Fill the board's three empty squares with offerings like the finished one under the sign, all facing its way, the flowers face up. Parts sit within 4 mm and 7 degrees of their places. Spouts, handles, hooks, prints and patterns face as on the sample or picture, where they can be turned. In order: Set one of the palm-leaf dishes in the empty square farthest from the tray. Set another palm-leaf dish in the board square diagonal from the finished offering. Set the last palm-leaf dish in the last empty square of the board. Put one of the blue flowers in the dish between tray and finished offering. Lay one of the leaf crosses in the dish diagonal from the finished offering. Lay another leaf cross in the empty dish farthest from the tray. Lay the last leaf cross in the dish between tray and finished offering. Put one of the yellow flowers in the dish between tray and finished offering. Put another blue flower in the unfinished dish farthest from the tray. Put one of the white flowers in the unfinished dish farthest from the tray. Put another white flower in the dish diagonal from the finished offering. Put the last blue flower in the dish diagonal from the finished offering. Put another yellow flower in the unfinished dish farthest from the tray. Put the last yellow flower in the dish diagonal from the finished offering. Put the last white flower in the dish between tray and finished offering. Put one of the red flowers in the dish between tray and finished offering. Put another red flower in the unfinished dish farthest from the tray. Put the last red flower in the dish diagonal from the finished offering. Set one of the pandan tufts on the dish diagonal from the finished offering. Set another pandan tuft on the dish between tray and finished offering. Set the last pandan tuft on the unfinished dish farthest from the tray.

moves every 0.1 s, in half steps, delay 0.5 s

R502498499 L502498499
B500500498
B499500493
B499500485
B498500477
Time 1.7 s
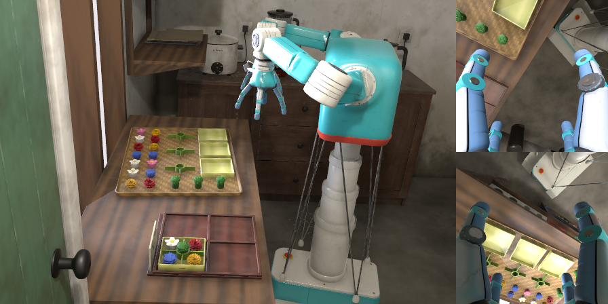C526 R539639682500600500480500402126t500427623i572500623m500572623r428500623e552595752 L531627597500600499521500598126t500573623i573500623m500427623r427500623e566586535

R503496501 L503496501 B497499470
L501496502 B497498464
R501498502 B496497457
B495496451
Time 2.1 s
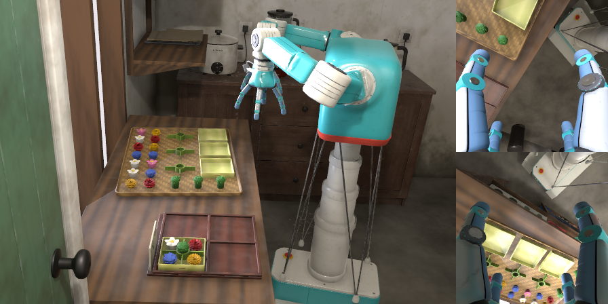C526 R539639682501600500479500402126t500427623i572500623m500572623r428500623e553595752 L530628597501600499522500597126t500573623i573500623m500427623r427500623e566586535

B495495444
B495493438
L499498503 B494492432
R501498502 B494490424
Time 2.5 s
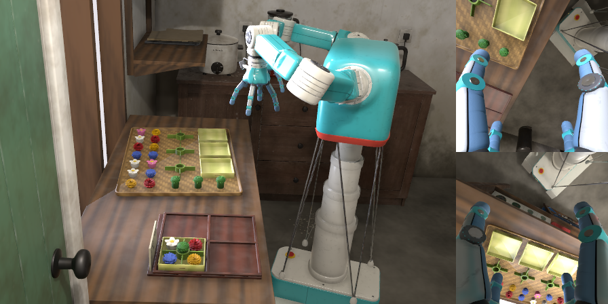C526 R542639689500600500470500404126t500427623i572500623m500572623r428500623e561595756 L525627605500600499531500595126t500573623i573500623m500427623r427500623e556586540

B494488418
B495487414
B495485408
L501500502 B495484407
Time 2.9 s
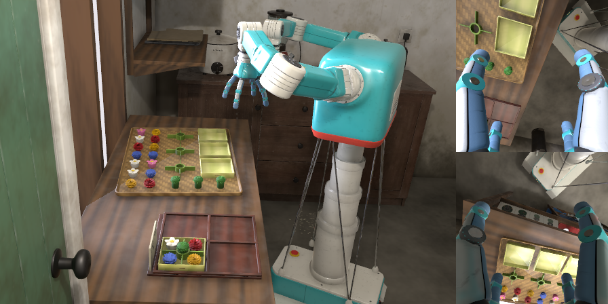C526 R547639699500600500456500410126t500427623i572500623m500572623r428500623e576595763 L518627619500600499545500589126t500573623i573500623m500427623r427500623e539586549

B494481407
B494479407
B494477406
R501498502 B494474407
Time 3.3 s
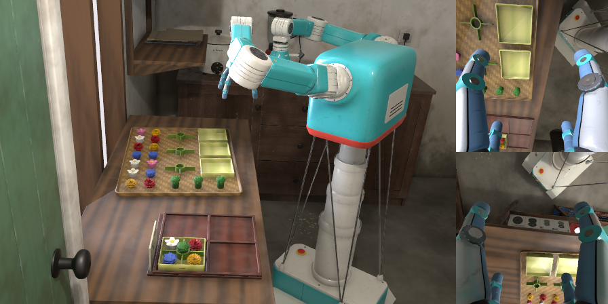C526 R558639713500600500438500421126t500427623i572500623m500572623r428500623e598595769 L513627640500600499563500578126t500573623i573500623m500427623r427500623e519586567

B494472408
B493469411
B493467417
B493464418
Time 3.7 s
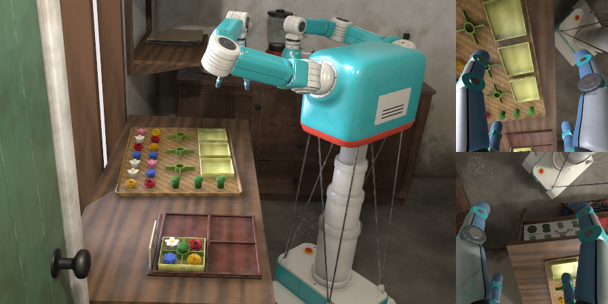C526 R572639726500600500421500439126t500427623i572500623m500572623r428500623e625595770 L511627667500600499580500560126t500573623i573500623m500427623r427500623e498586594

B493461421
B493459429
B493457434
B493454442
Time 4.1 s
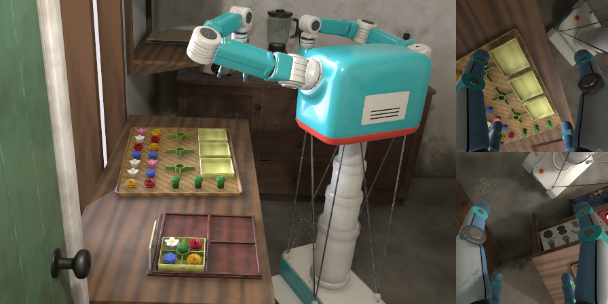C526 R588639736500600499408500460126t500427623i572500623m500572623r428500623e651595766 L514627694500600499592500539126t500573623i573500623m500427623r427500623e485586626

B493452449
B493450453
B493448460
B493446468
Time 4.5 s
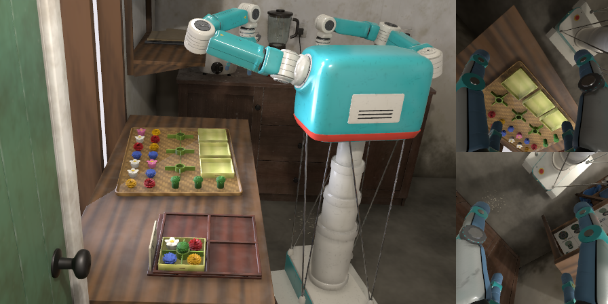C526 R605639742500600500402500482126t500427623i572500623m500572623r428500623e673595756 L523627717500600499599500517126t500573623i573500623m500427623r427500623e479586658

L497496495 B493445468
B494445465
B496444466
hold
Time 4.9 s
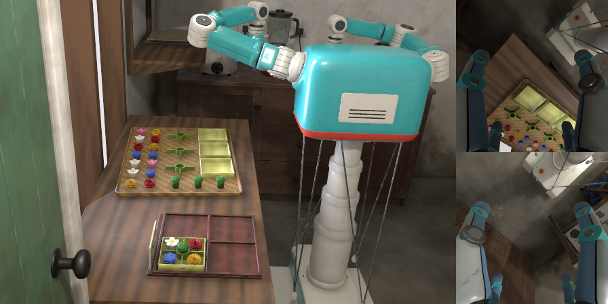C526 R617639744500600500400500497126t500427623i572500623m500572623r428500623e687595747 L532627732500600499600500501126t500573623i573500623m500427623r427500623e480586683

B496443492
R496498497 L498498496 B488442509
B475444502
B465447502
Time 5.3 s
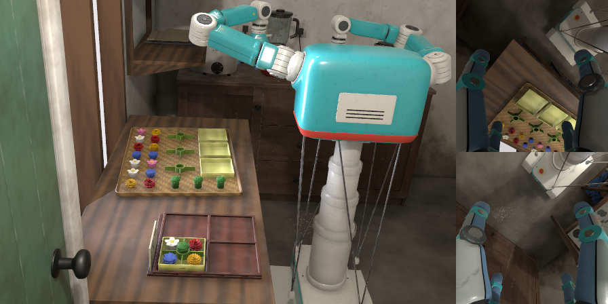C526 R620639742500600500400500502126t500427623i572500623m500572623r428500623e691595743 L535627735500600500600500497126t500573623i573500623m500427623r427500623e481586688

B457448511
L497498499 B449449518
R498496496 B442451523
B438454524
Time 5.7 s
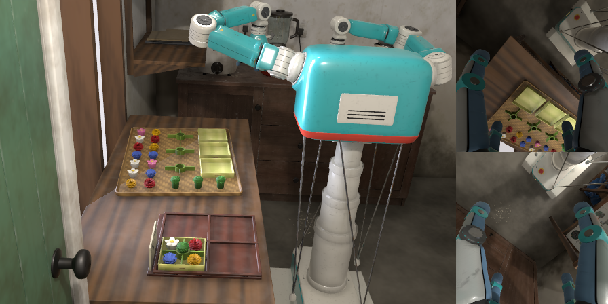C526 R618639738500600499400500499126t500427623i572500623m500572623r428500623e690595740 L533628728500600499600500499126t500573623i573500623m500427623r427500623e481586684

L501498497 B434457526
R498498501 B434459527
B437461526
B441464524
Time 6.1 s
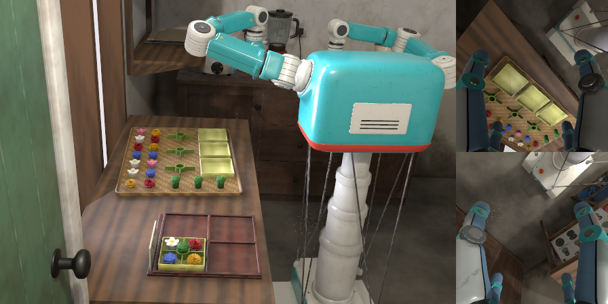C526 R611639715500600499401500488126t500427623i572500623m500572623r428500623e683595726 L528628696500600499599500510126t500573623i573500623m500427623r427500623e480586649

B447466518
B455467512
B465469504
R500500504 B475470496
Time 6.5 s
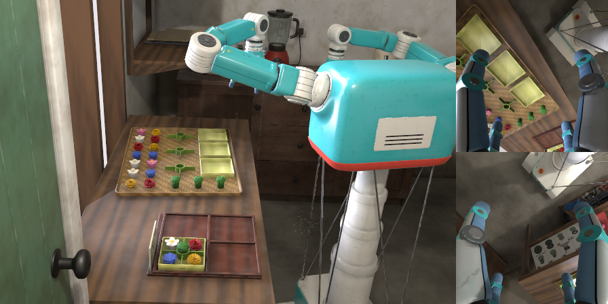C526 R605639684500600500403500475126t500427623i572500623m500572623r428500623e675595706 L526627654500600499597500524126t500573623i573500623m500427623r427500623e485586601

L500498504 B488470487
B502470481
B516471495
B530473519
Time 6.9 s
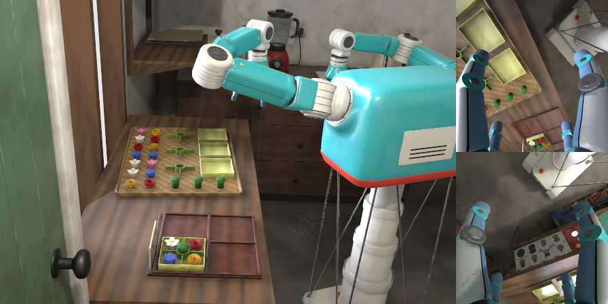C526 R603639662500600500406500465126t500427623i572500623m500572623r428500623e670595689 L527627623500600500594500534126t500573623i573500623m500427623r427500623e493586564

B541474524
R497498499 L497498499 B549475524
B555476524
B557478525
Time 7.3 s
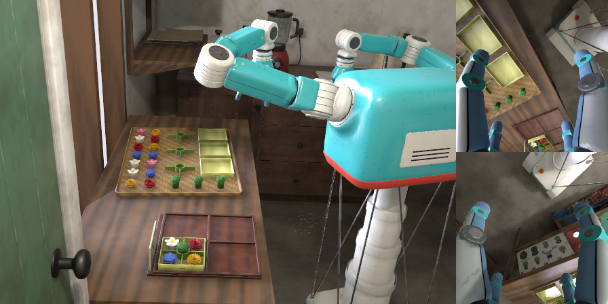C526 R609639664500600500405500470126t500427623i572500623m500572623r428500623e676595685 L531627629500600499596500529126t500573623i573500623m500427623r427500623e494586567

B556479525
L501498497 B550480525
B542480525
B532481525
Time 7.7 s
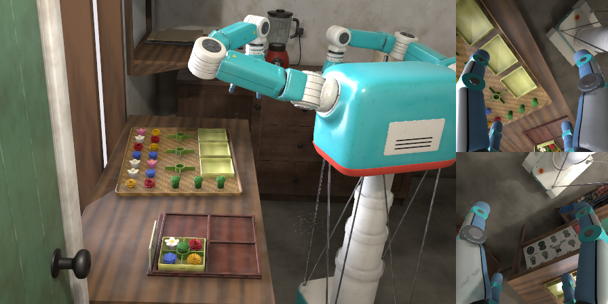C526 R603639683500600500405500470126t500427623i572500623m500572623r428500623e671595702 L525627649500600499596500529126t500573623i573500623m500427623r427500623e489586585

B519481525
hold
hold
hold
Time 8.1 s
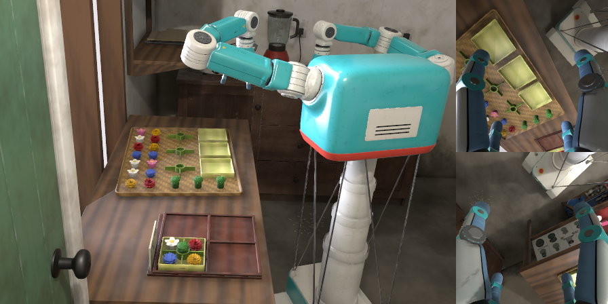C526 R595639707500600499405500470126t500427623i572500623m500572623r428500623e664595726 L517628673500600499596500529126t500573623i573500623m500427623r427500623e481586609

hold
hold
hold
L500496496
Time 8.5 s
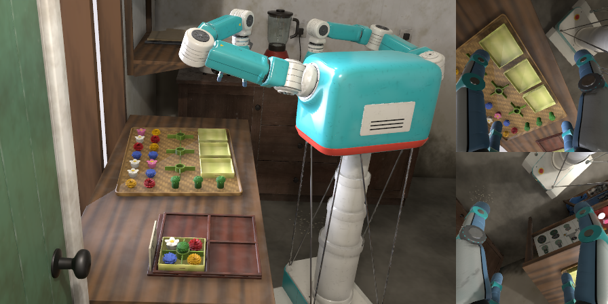C526 R591639713500600499406500466126t500427623i572500623m500572623r428500623e659595737 L514627675500600499595501533126t500573623i573500623m500427623r427500623e479586614

hold
hold
hold
R501494497 L501494497 B500500500
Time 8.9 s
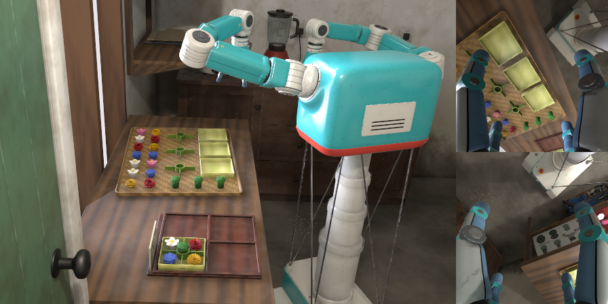C526 R590639713500600499406500466126t500427623i572500623m500572623r428500623e657595737 L514628675500600499594500533126t500573623i573500623m500427623r427500623e480586612

R501484497e497504499 L501484497e496502505
R499470503e495500498 L499470503e492498511
R503458496e495490498 L501458497e491492514
R504458495e496486497 L503456496e492492515
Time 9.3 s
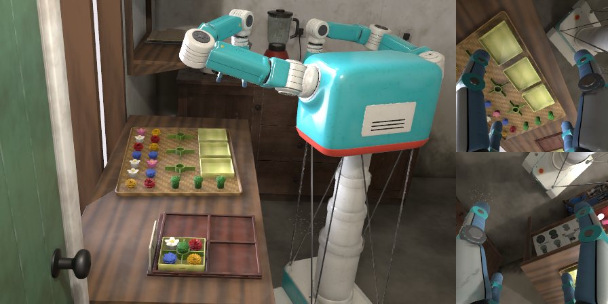C526 R590639713500600499406500466126t500427623i572500623m500572623r428500623e657595737 L514627675500600499594500533126t500573623i573500623m500427623r427500623e480586612

R502472499e496494497 L501470502e494500514
R501488502e497506499 Le495514512
Re497510499
hold
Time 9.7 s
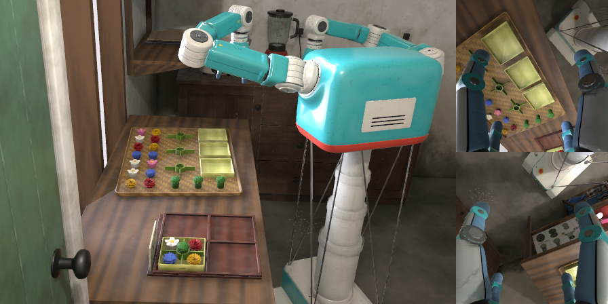C526 R590634713500600499406500465126t500427623i572500623m500572623r428500623e656595738 L513623675500600499594500533126t500573623i573500623m500427623r427500623e479586614

hold
L500496496
R499498498
L501500497
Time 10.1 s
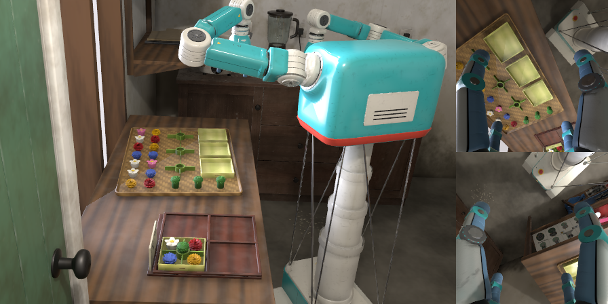C526 R590630713500600499406500466126t500427623i572500623m500572623r428500623e656594737 L514618675500600499594500533126t500573623i573500623m500427623r427500623e478586616

R499496498 L501502497
L501506497e498508496
L502512499501500497500e497518499
L500516500500500496500e496522497
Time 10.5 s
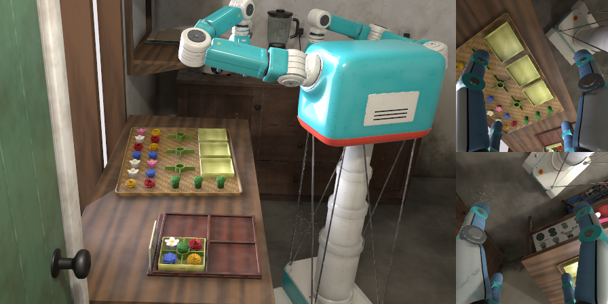C526 R591630713500600500406500466126t500427623i572500623m500572623r428500623e656594737 L514618675500600499594500533126t500573623i573500623m500427623r427500623e478586617

L499520498500500496500e498520496
L501526497500500496500e498520492
L501530497500500496500e498524492
L500534496500498496500e497532490
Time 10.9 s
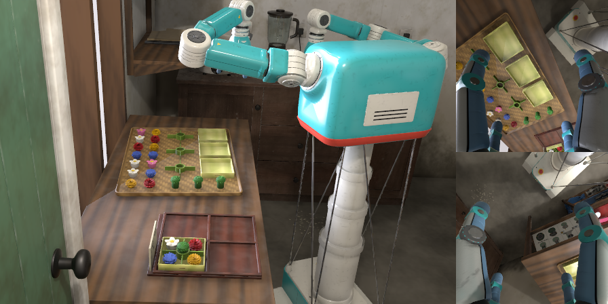C526 R590630712500600500406500466126t500427623i572500623m500572623r428500623e656594737 L514620675500600499594500533126t500573623i573500623m500427623r427500623e478587616

L500536496501498493500e498532483
L501540493503498492500e500532482
Re500502500 L499540489501496493500e501538479
L498542488501494493500e501540472
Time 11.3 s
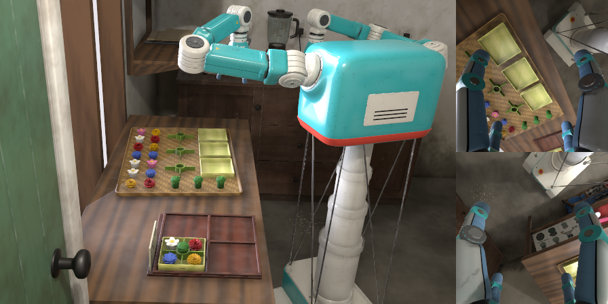C526 R590630712500600500406500466126t500427623i572500623m500572623r428500623e656594737 L514625675504600499594497533126t500573623i573500623m500427623r427500623e477591615

L499546485503494492500e505544470
L497544481503494494500e506538461
L497546477502492495500e508538460
L495546473502490495500e512534458
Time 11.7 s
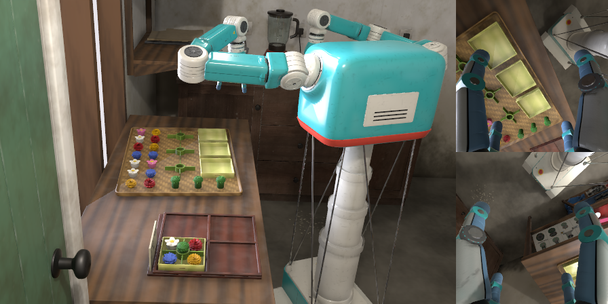C526 R590630713500600500406500466126t500427623i572500623m500572623r428500623e656595737 L514634674509600500594492534126t500573623i573500623m500427623r427500623e477598612

L494546471502488495500e513536448
L490542469502488495500e517530446
L490542464502488495500e520526444
L489540461501486497500
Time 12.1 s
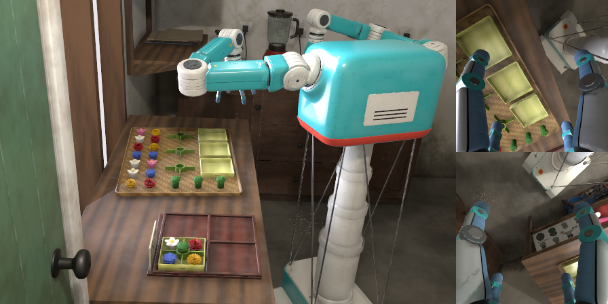C526 R590630713500600500406500466126t500427623i572500623m500572623r428500623e656594737 L513644670514599502591486539126t500573623i573500623m500427623r427500623e478607606

L486536456500484500500
L485534454499484503500e527510439
L484530452499486503500e528502440
L483526450499486503500e529496440
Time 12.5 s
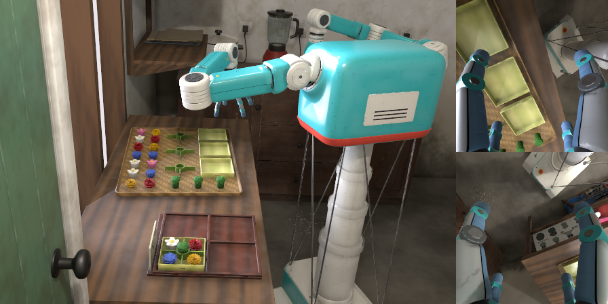C526 R590630713500600500406500466126t500427623i572500623m500572623r428500623e656594737 L512655664518598504587482546126t500573623i573500623m500427623r427500623e481614595

L482524448498486505500e530490441
L482520448497486506500e530488446
L481516447495486507500e530486450
L482512448495488507500e529480451
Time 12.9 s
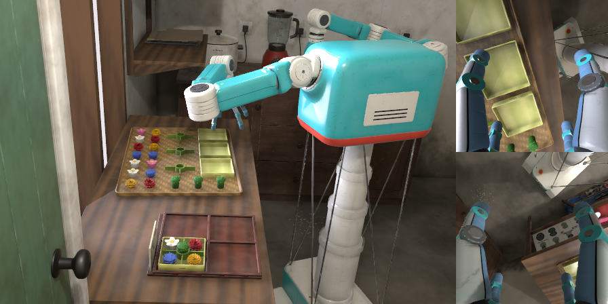C526 R590630712500600500406500466126t500427623i572500623m500572623r428500623e656594737 L508663654517598507581482556126t500573623i573500623m500427623r427500623e486618582

L483508450496490509500e529478456
L485504454496490509500e527478461
L487502457495490507500e524478467
L486502460495492507500e522480473
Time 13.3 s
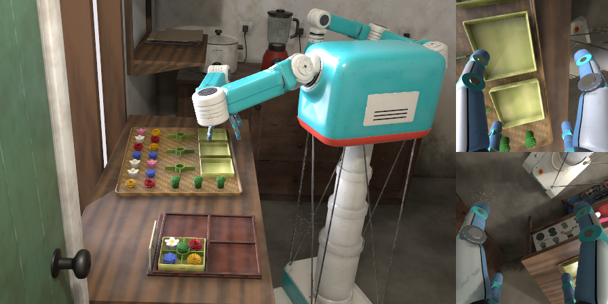C526 R590630712500600500406500466126t500427623i572500623m500572623r428500623e656594737 L504668643513599507575486565126t500573623i573500623m500427623r427500623e493616569

L488500464497494506500e522482477
L490498469497496506500e518484479
L491498475497496506500e514486484
L492498481497496504500e510486488
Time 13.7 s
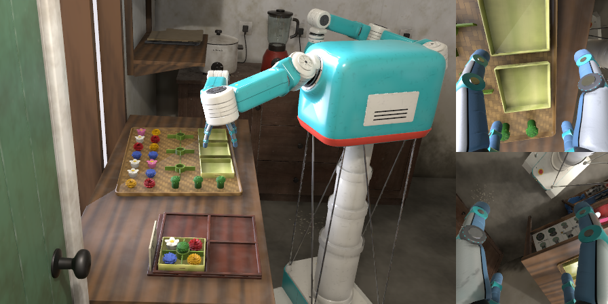C526 R590630712500600500406500466126t500427623i572500623m500572623r428500623e656594737 L500670632507600504570492571126t500573623i573500623m500427623r427500623e499612559

L495496487
L498496492498500501500
hold
hold
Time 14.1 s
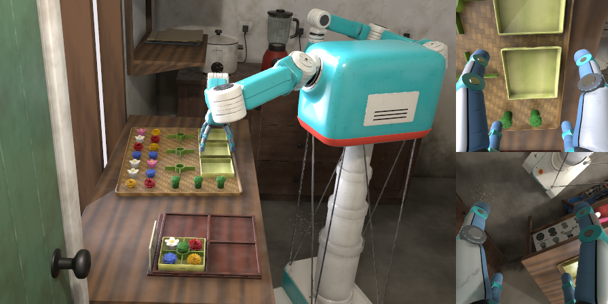C526 R590630712500600500406500466126t500427623i572500623m500572623r428500623e656594737 L498671625501600501567498574126t500573623i573500623m500427623r427500623e504608553

hold
hold
hold
L502496499
